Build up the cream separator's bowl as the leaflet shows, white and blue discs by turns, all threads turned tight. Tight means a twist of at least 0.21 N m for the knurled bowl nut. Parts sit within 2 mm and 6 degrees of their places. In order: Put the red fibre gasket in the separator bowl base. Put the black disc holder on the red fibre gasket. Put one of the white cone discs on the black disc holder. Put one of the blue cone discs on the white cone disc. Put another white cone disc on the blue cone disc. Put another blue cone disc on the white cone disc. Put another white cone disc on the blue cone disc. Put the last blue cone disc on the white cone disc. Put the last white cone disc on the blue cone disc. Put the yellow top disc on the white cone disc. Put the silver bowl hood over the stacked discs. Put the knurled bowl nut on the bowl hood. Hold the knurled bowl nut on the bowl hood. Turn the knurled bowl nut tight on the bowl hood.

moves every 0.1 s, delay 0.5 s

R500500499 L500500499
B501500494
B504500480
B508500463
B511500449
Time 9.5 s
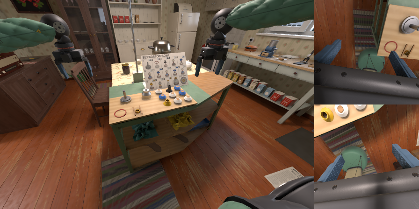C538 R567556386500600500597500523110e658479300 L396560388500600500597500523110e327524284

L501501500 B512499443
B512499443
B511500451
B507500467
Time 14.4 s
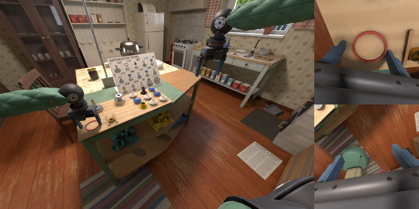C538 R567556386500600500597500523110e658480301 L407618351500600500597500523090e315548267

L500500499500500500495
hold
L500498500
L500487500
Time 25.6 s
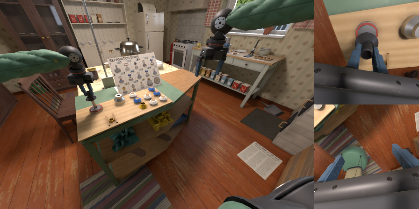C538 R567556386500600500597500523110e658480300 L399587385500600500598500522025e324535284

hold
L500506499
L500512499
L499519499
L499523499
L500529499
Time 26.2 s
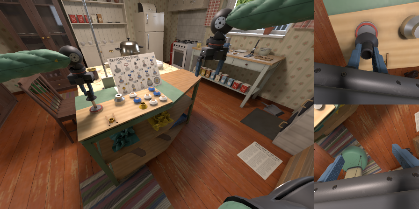C538 R567556386500600500597500523110e658480300 L399587386500600500597500522025e324535284

L500532499e500511503
L500526499e500508502
L500519499e501506503
L500510499
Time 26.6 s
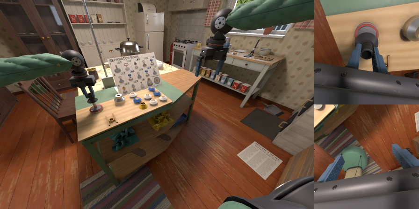C538 R567556386500600500597500523110e658480300 L399594386500600500597500522025e324538285

hold
hold
L500501499500500500519
hold
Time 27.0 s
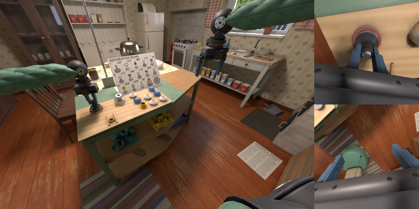C538 R567556386500600500597500523110e658479300 L399605386500600500597500522025e324542285

hold
hold
L500497499
L500485499
L502472500500500500503
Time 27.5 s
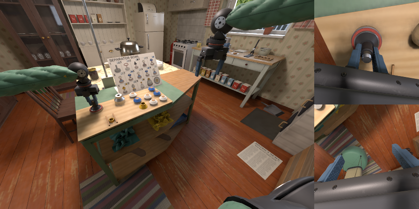C538 R567556386500600500597500523110e658480300 L399606386500600500597500522037e324542285

L511467508
L523472518500500500507
L535484527e526488538
L542496532500500500505e531491543
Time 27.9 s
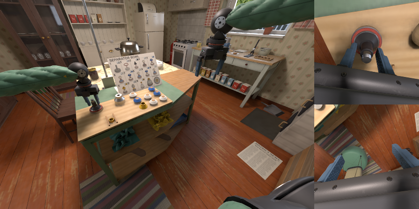C538 R567556386500600500597500523110e658479300 L399605386500600500597500522044e324541285

L544502534
L544504534501500500505
L543504534
L544503534501499500505
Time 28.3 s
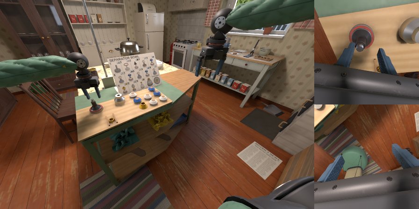C538 R567556386500600500597500523110e658479301 L406593391500600500597500522052e330536294

L545504534e543499540
L544506533501500500505
L541511532
L537519529
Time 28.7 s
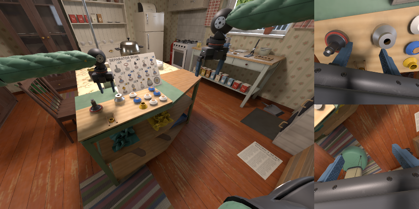C538 R567556386500600500597500523110e658479300 L424593406500600500597500522062e345535312

L524525520
L512527510
L503517502
L500505499
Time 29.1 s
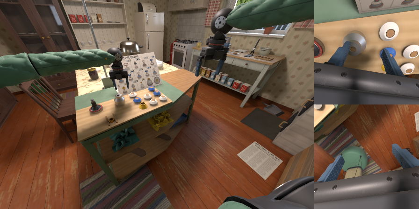C538 R567556386500600500597500523110e657479300 L443595421500600500597500523072e362536328

hold
L499501499
hold
hold
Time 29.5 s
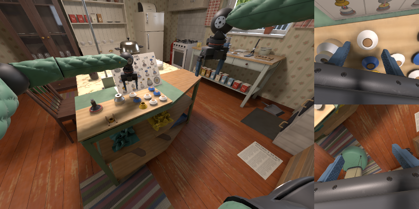C538 R567556385500600500597500523110e657479300 L453605428500600500597500523072e370541333

hold
L498500498
hold
hold
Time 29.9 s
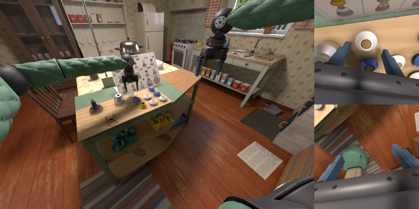C538 R567556385500600500597500523110e657479300 L453606428500600500597500523072e370541334

hold
L500511499
L500521499
L499525499
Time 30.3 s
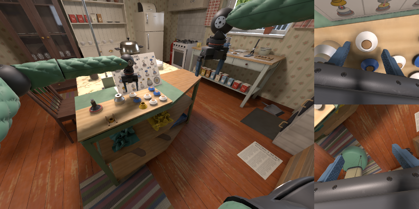C538 R567556385500600500597500523110e657479300 L452606428500600500597500523072e369541333

L499520500500500500500e504507503
L499512499e504503503
Le503502502
hold
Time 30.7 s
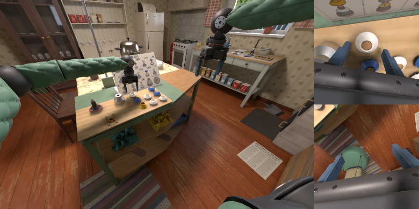C538 R567556386500600500597500523110e657479300 L453610428500600500597500523072e369544334

hold
hold
hold
L500500499
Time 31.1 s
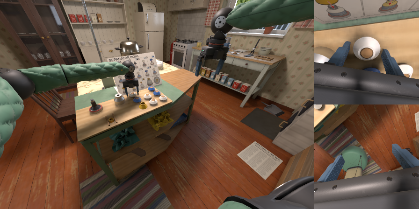C538 R567556385500600500597500523110e657479300 L453615428500600500597500523072e370545334

hold
L500500499
hold
hold
L499500499500500500483
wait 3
L500492499
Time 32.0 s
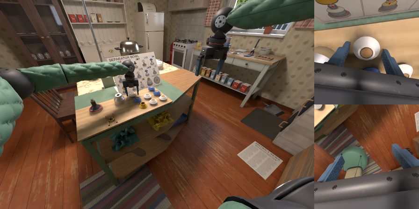C538 R567555385500600500597500523110e657479300 L453615428500600500597500523072e370545334

L500478499500500500494
L496463496
L490454492
L480457484
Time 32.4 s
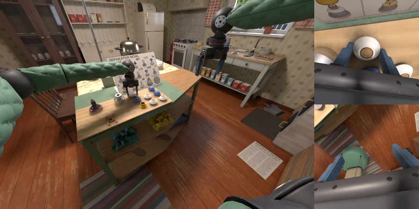C538 R567555385500600500597500523110e657479300 L453615428500600500597500523059e370545334

L470469475
L461483468
L456492465e460496467
L456499464e462497466
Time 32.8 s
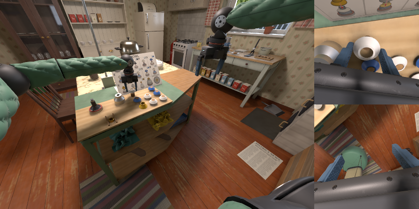C538 R567555385500600500597500523110e657479299 L451601427500600500597500523059e368538332

L456501464
L456501465
L455500464
L455500464
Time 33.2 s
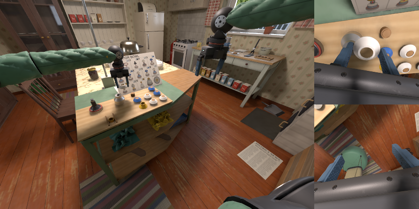C538 R567555386500600500597500523110e658479300 L436592415500600501597500523059e353534319

L455500464e469503458
L461502468e475502463
L470506475
L482508485
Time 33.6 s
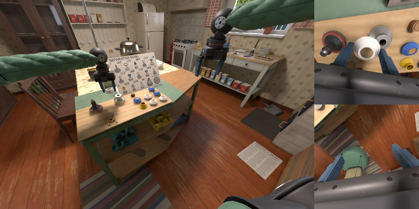C538 R567556386500600500597500523110e658480300 L417592400500600500597500523059e337535303

L492504493
L498501498
hold
hold
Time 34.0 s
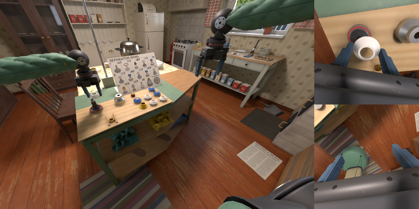C538 R567556386500600500597500523110e658480300 L401593387500600500597500523059e325537287

L500514499
L500526499
L500528499
L500522499
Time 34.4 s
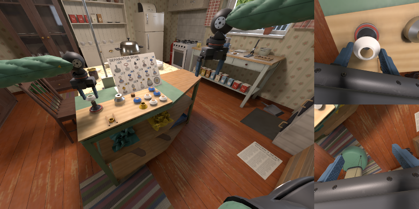C538 R567556386500600500597500523110e658480300 L399594386500600500597500523059e324538284

L500519499
L500516499e502504504
L500517499
L500516499
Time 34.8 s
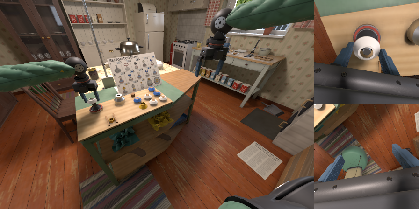C538 R567556386500600500597500523110e658480300 L399602386500600500597500523059e324541285

L500510499
hold
L500500499
hold
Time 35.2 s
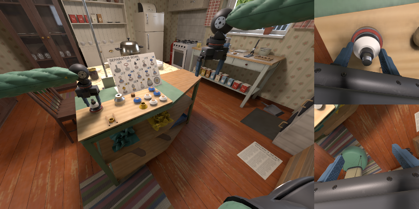C538 R567556386500600500597500523110e658480300 L399610386500600500597500523059e324544286

L500500499500500500513
hold
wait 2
L500498499
L500486499
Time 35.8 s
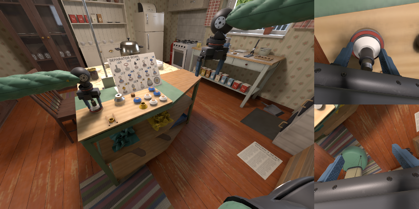C538 R567556386500600500597500523110e658479300 L399612386500600500597500523059e324545286

L500472499
L501459500e502483500
L506455502e505480504
L523466508e513484518
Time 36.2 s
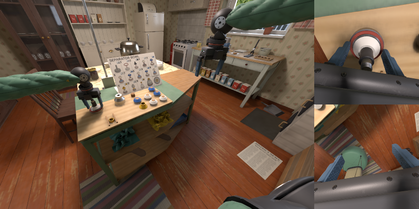C538 R567556386500600500597500523110e658479300 L399612386500600500597500523072e324545286

L541485514e522490533
L550499518e527494540
L551502519e529495540
L551503518
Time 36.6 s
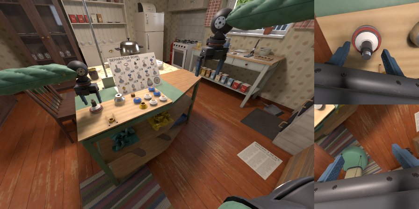C538 R567556386500600500597500523110e658479300 L400599386500600500597500523072e325538285

L549503518
L550503518
L551503518e535500536
L550504517e537497534
